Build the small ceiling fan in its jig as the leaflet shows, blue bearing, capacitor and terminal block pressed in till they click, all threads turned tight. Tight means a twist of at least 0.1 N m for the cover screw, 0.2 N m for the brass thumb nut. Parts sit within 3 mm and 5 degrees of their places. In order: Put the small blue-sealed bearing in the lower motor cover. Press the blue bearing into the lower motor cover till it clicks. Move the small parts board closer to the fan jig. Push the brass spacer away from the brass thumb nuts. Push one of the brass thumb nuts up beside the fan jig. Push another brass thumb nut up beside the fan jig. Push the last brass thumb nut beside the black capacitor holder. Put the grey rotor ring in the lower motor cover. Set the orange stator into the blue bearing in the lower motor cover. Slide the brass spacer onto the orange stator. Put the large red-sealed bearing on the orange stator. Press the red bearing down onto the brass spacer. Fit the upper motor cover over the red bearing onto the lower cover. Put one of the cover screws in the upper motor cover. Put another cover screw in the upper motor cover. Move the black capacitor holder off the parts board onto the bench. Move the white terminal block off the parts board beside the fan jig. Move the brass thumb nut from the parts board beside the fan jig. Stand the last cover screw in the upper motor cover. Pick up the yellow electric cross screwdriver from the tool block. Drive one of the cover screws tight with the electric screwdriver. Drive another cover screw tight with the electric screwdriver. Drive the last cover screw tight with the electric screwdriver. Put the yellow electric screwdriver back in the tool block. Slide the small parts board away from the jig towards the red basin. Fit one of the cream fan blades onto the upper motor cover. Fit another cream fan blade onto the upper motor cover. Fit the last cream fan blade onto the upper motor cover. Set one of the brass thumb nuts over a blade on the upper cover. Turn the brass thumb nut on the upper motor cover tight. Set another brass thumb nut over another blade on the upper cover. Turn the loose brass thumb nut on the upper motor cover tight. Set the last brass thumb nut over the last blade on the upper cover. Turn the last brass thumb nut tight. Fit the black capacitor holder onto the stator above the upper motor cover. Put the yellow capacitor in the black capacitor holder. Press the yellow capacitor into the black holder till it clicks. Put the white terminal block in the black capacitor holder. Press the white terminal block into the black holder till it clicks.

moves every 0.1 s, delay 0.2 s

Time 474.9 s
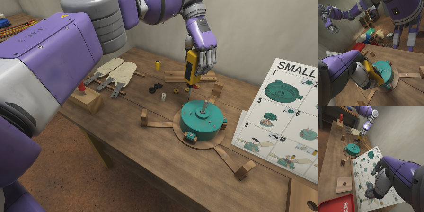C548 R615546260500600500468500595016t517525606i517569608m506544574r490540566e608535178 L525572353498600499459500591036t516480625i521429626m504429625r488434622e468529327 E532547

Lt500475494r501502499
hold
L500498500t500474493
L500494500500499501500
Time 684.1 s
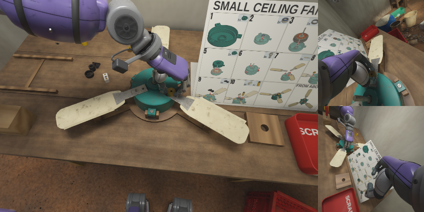C563 R606540287501600500442500581016t517525606i517569608m506544574r490540566e618518201 L505597312500600500402500518018t516469624i523436625m506436625r490457556e415523302 E506561

L500499500500476501500t500501500i500498500m500498500
L500500500500471500500t500502500i500498500m500498500
L500500499500471500500t500502500i500498500m500497500e496492497
Re500500500 L500500498500472500500m500498500e492513498
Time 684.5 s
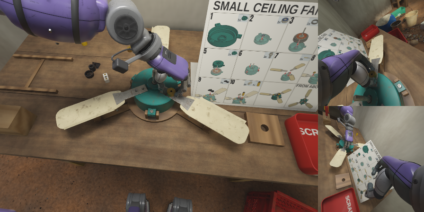C563 R606540287501600500442500581016t517525606i517569608m506544574r490540566e618518201 L505596312499600500400499506022t516471624i524434625m506434625r490458556e415520302 E506561

L500500499500468500500t500502500i500499500r500501504
L500499501501461500500t500502500i500499500r500501505
L501500501501454499500t500502500r500501505
L502499501501451499500r500500505
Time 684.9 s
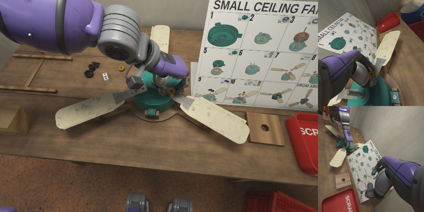C563 R606539287501600500442500581016t517525606i517569608m506544574r490540566e618518201 L505596311499600500406499466026t516473624i524432625m506431625r490459557e413521301 E506561

L501499500501449499500r500500504e533520513
L501500500500449500500t500501500r500500504
L501500500500448500500e550516513
L501501499500448501500e553512511
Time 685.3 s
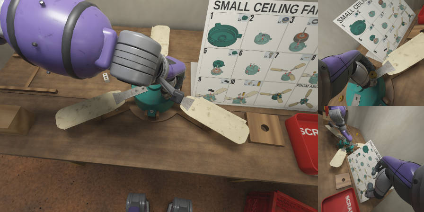C563 R606539287501600500442500581016t517525606i517569608m506544574r490540566e618518201 L506596311500600500449500414029t515475624i524431625m506431625r490460564e420531304 E506561

L501501499500450501500t500498500i500503500m500503500e554494509
L501500499500458501500t500496500i500505500m500505500e546483506
L500500500500468501500m500505500
L500501500500484501500t500496500i500505500m500505500
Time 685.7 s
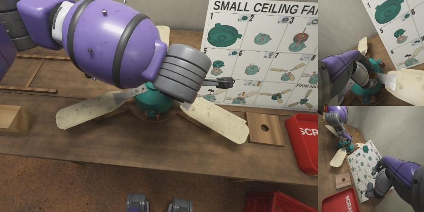C563 R606540287501600500442500581016t517525606i517569608m506544574r490540566e618518201 L506596311501600500519499402028t515475624i524432625m506432625r490460566e439535308 E506561

L500502500500499501500t500497500i499500500m500499500
L499501499500515501500t500501500i500501499m500501499
L499501499500528500500t500493498i499504499m500505498r500500499
L499501500499539500500t501485496i499509498m499509497r500500497
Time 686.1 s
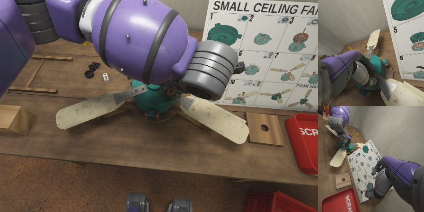C563 R606540287501600500441500581016t517525606i517569608m506544574r490540566e618518201 L506596311500600500545500411021t515472624i524436626m506435626r490460566e447533309 E506561

L500500500499547500500t501482494i498511497m499510496
L500500500500552500500m500508497r500500497e454484491
L499500500500552500500t501482494i499511497m500509497r500500497
L499500500500551500500e457483486
